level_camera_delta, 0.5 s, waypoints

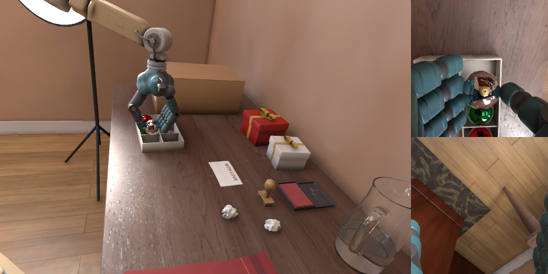R -266 320 -122, 0 100 0, 49 0 87, 156, tips 0 -96 181, 43 93 184, 14 93 184, -14 93 184, -43 93 184. L -124 424 801, -1 99 -10, -94 -4 -33, 46, tips 0 41 180, 43 -31 183, 14 -31 183, -14 -31 183, -43 -31 183. Camera 1287, 7 50 87, 99 -13 0

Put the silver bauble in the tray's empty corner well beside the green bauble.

R500500500 L500531501501500500485t500496500i500502499m500502499r500502499l500502499
